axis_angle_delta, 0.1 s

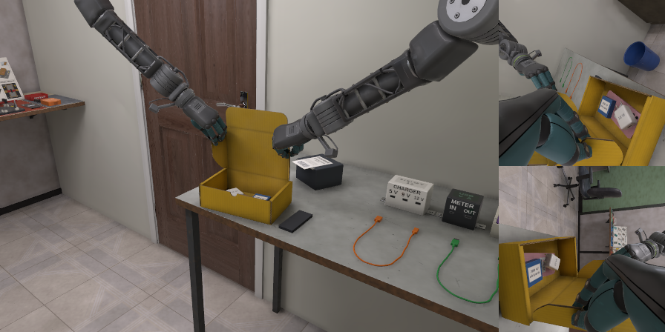R 77 -45 180, 70 23 -68, -34 94 -4, 0, tips 15 38 124, 21 50 125, 5 52 125, -12 52 122. L 79 194 183, 50 -15 -85, 32 95 2, 0, tips 15 -40 124, 22 -53 125, 4 -53 125, -12 -52 121. Base. Camera -846 -398 539, 83 42 -37, 46 -89 0

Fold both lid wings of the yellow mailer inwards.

right position: -0.4 0.8 -0.2; rotation: 0.09 -0.07 -0.99 10.1; thumb: 0.2 1.8 -0.6; index: -0.1 -0.7 -0.3; middle: 0.0 -0.5 -0.2; ring: 0.1 -0.3 -0.1
left position: -0.4 -0.8 -0.2; rotation: -0.14 -0.07 0.99 9.6; thumb: 0.1 -1.8 -0.8; index: -0.1 1.1 -0.5; middle: 0.0 0.3 -0.2; ring: 0.0 0.3 -0.1
base: 0.0 0.0 0.0
